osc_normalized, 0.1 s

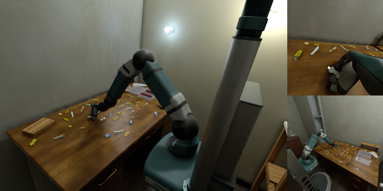R 680 -16 747, 29 37 -89, 81 -58 2, 14, tips 18 26 106, 17 68 107, 6 44 74. Base. Camera -67 573 1342, 47 -78 -41, -84 -54 8

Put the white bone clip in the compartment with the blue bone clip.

[0.000, 0.000, 0.000, 0.000, 0.000, 0.000, 0.83, 0.002, 0.016, 0.000, 0.000, -0.013, 0.003, 0.000, 0.000, 0.000, 0.000, 0.000, 0.000]
